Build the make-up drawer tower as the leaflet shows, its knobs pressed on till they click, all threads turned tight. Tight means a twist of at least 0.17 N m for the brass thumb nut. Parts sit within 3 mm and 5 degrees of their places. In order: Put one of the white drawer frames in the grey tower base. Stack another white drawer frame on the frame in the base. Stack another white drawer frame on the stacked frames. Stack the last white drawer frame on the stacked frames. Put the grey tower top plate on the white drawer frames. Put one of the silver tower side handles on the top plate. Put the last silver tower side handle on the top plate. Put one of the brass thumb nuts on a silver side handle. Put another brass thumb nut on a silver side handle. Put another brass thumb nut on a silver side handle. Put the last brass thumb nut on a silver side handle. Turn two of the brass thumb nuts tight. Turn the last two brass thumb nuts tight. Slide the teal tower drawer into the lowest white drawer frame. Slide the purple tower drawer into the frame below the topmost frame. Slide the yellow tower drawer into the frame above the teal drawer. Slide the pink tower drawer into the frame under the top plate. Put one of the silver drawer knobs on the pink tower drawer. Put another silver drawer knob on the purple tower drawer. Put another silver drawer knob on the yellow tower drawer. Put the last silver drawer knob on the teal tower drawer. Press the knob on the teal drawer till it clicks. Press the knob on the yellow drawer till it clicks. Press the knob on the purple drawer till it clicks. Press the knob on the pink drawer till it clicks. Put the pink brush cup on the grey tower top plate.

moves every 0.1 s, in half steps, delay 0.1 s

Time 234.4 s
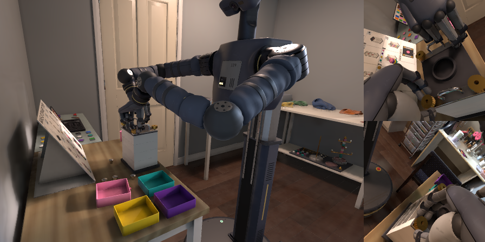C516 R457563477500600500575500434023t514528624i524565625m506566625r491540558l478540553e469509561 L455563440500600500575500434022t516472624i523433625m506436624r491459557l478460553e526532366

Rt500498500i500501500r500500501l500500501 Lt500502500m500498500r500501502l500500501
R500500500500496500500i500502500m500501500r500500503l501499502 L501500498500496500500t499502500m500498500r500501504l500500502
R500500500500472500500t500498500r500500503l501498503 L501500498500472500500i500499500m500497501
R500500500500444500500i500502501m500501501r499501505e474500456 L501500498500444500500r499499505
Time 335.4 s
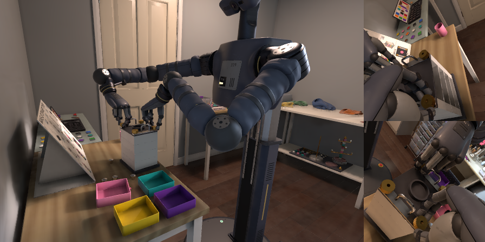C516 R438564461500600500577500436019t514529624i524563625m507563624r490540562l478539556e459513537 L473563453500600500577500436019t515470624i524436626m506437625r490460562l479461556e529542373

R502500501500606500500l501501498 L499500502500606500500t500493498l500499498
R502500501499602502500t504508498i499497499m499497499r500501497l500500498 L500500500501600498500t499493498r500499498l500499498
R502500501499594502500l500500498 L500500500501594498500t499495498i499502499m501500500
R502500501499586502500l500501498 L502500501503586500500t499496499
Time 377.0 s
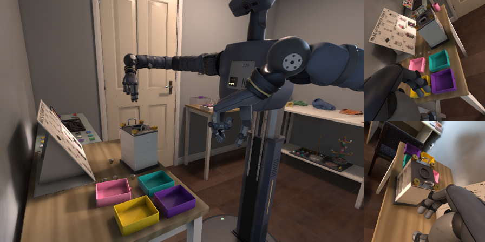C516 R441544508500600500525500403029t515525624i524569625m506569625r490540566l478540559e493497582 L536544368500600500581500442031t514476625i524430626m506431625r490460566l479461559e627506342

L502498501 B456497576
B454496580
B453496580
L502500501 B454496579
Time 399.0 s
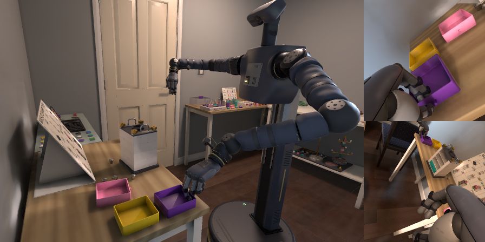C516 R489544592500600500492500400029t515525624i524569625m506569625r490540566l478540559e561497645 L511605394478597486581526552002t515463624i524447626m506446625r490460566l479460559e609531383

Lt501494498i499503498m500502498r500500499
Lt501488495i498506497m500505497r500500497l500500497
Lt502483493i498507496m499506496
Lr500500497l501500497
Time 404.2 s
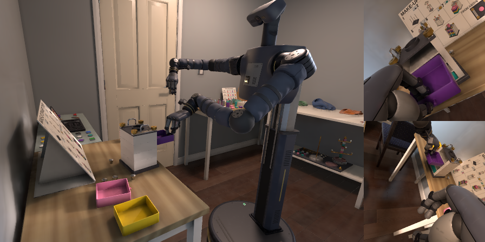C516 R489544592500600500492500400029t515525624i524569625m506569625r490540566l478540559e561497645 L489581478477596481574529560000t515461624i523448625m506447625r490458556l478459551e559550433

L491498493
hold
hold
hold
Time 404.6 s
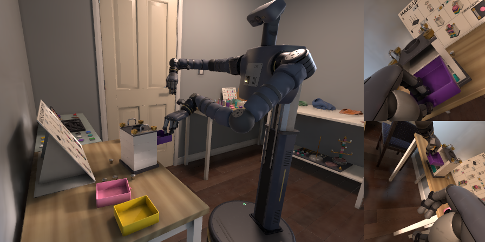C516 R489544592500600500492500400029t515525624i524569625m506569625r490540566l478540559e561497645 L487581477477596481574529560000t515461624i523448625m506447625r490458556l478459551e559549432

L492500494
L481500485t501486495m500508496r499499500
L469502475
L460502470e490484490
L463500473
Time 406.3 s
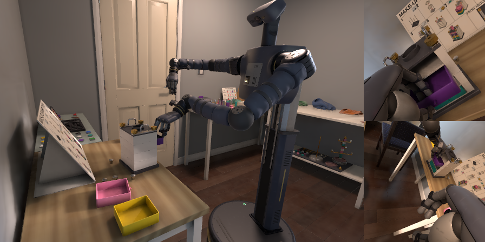C516 R489544592500600500492500400029t515525624i524569625m506569625r490540566l478540559e561497645 L477581470477596481574529560014t515468624i524439625m506439625r490459561l478460556e557546430

L501470506499500502500
L505462522493500509500r500500502l501500502
L509464540486500517500r500500502
L510474554481500523500r500500502
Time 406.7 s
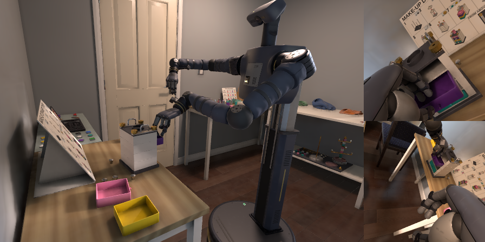C516 R489544592500600500492500400029t515525624i524569625m506569625r490540566l478540559e561497645 L478576472475595479573533560014t515468624i524439625m506439625r490459563l478461558e556545431

L513486557478500528500r500500502l500500501e483498543
L517502539476500530500e492504532
L517514517475500531500r500501501
L522532489475500528500
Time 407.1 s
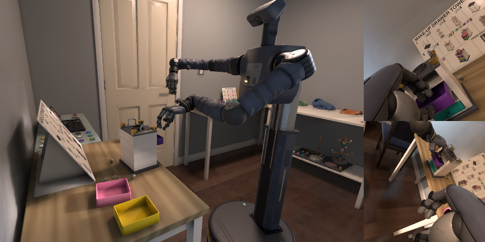C516 R489544593500600499492500400029t515525624i524569625m506569625r490540566l478540559e561497645 L480572482457584466565555553014t515468624i524439625m506439625r490459566l478461559e553545439

L521544471475500528500e529530492
L517552453479500527500e544544484
L509552443481500523500e551546482
L492538445488500516500e534526483
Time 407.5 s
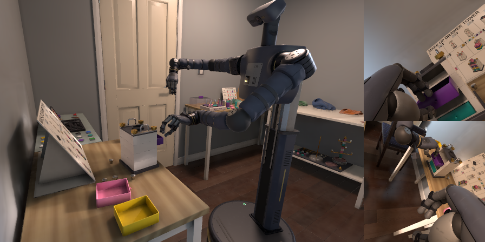C516 R489544592500600500492500400029t515525624i524569625m506569625r490540566l478540559e561497645 L483580476441566452551576541014t515468624i524439625m506439625r490460566l478461559e559552438

L475520452493500509500e511504486
L463506460e496492489
L461502466e492490491
L470500476e492492494
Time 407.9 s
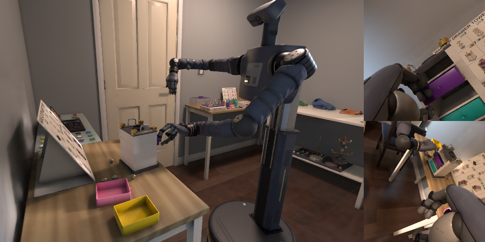C516 R489544592500600500492500400029t515525624i524569625m506569625r490540566l478540559e561496645 L479585466436557448544582536014t515468624i524439625m506439625r490460566l478461559e563554435

L484500485
hold
Lm500498501
L497500498m500497501
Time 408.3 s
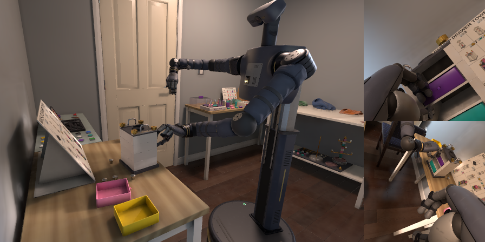C516 R490544593500600499492499400029t515525624i524569625m506569625r490540566l478540559e561497645 L475585463436557448544582536013t515468624i524439625m506441624r490460566l478461559e562553434

Lm500496501
hold
Lm501495502
hold
Lm501494502
Lm500495502
Lm500495502
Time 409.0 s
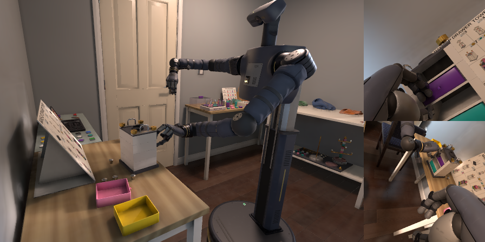C516 R489544592500600500492500400029t515525624i524569625m506569625r490540566l478540559e561497645 L474585463436557448544582536014t515468624i524439625m507440625r490460566l478461559e562553434

hold
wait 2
Lm500498500
L501500498t500501500i500499500m500497500
L517490504501500498500
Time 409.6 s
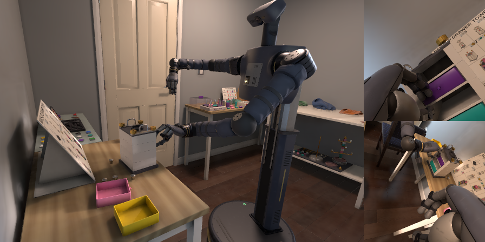C516 R489544592500600500492500400029t515525624i524569625m506569625r490540566l478540559e561497645 L474585463436557448544582536015t515468624i524439625m506437626r490460566l478461559e562553434

L537482504504500495500m500498500
L548488472511504486500m500501499
L549500429516506477500m500503499e542482406
L546506404520506472500e552472390
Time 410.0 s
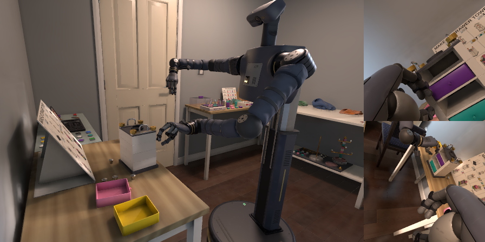C516 R489544593500600499492499400029t515525624i524569625m506569625r490540566l478540559e561497645 L482583459440564452551577539017t515469624i524438625m506435625r490460566l478461559e565553428

L546508398520504472500e559466394
L544508400520506472500e566462402
L540508402520506472500e568454408
L532508403518504474500e564450420
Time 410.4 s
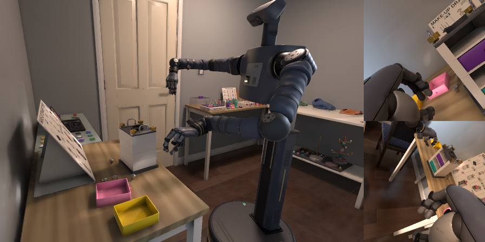C516 R489544592500600499492500400029t515525624i524569625m506569625r490540566l478540559e561496645 L492585438453581465567558547016t515469624i524438625m506438625r490460566l478461559e577546405

L520508401517504478500e557448433
L507510398515504481500e549450445
L496512397511504483500e539454457
L484510398508502486500e528460468
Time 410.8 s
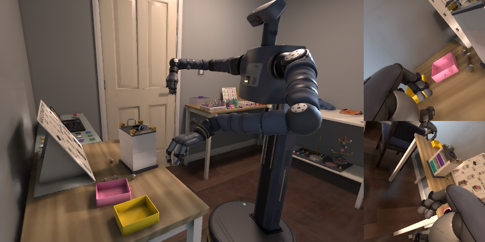C516 R489544592500600500492500400029t515525624i524569625m506569625r490540566l478540559e561497645 L496588418466591477576541550016t515469624i524438625m506438625r490460566l478461559e590536391

L474510398509502489500e515466478
L469510398507502491500e507472485
L469510398506502492500e500476490
L471508408506502492500
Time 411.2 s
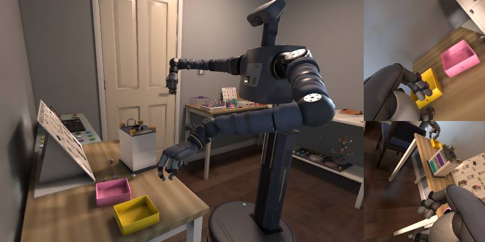C516 R489544592500600500492500400029t515525624i524569625m506569625r490540566l478540559e561497645 L490590396474595483580532551016t515469624i524438625m506438625r490460566l478461559e593528385

L476508422505502494500
L481506444504500495500
L489502466
L494500485
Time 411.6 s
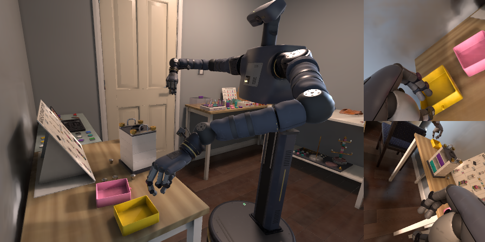C516 R489544592500600500492500400029t515525624i524569625m506569625r490540566l478540559e561496645 L486592381478597486582526552016t515469624i524438625m506438625r490460566l478461559e592525385

L499500494
hold
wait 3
L502502501
hold
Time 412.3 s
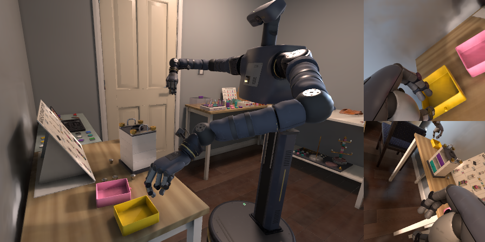C516 R489544592500600500492500400029t515525624i524569625m506569625r490540566l478540559e561496645 L485592380478596486582526552016t515469624i524438625m506438625r490460566l478461559e591525385

L500502500
hold
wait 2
L500512497
L497526495
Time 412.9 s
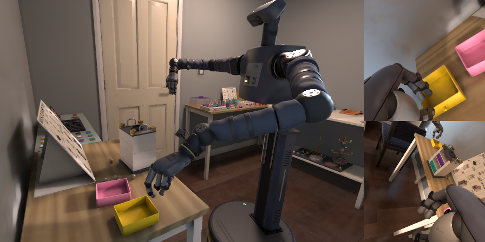C516 R489544592500600500492500400029t515525624i524569625m506569625r490540566l478540559e561496645 L485592380478596486582526552016t515469624i524438625m506438625r490460566l478461559e591525385

L496540492
L495546491
L495542491
L495530493
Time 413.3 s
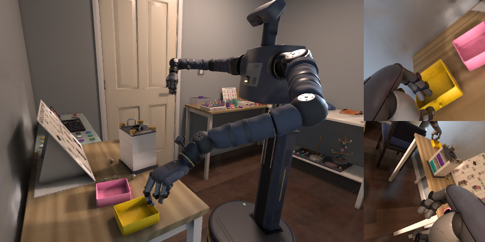C516 R489544592500600500492500400029t515525624i524569625m506569625r490540566l478540559e561496645 L484600379478597486582526552016t515469624i524438625m506438625r490460566l478461559e589529387

L498518496
L500512497
hold
hold
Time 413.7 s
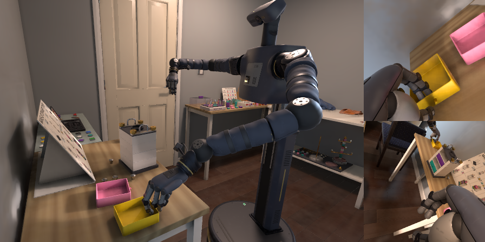C516 R489544592500600500492500400029t515525624i524569625m506569625r490540566l478540559e561496645 L484605377478596486582526551016t515469624i524438625m506438625r490460566l478461559e588532389

hold
Lt500496500i500505500m500505500
hold
Lt500496500i500505500m500505500
Lt500496500i500505500m500505500
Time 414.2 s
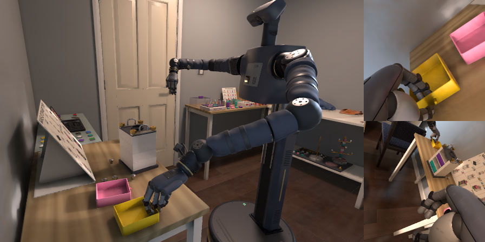C516 R489544592500600500492500400029t515525624i524569625m506569625r490540566l478540559e561496645 L484605377478596486582526552010t515466624i524441625m506441625r490460566l478461559e588532389

Lt500496500i500505500m500505500
Lt500496500i500505500m500505500
Lt500496500i499504500m500504500
Lt501496499i499502499m500502499
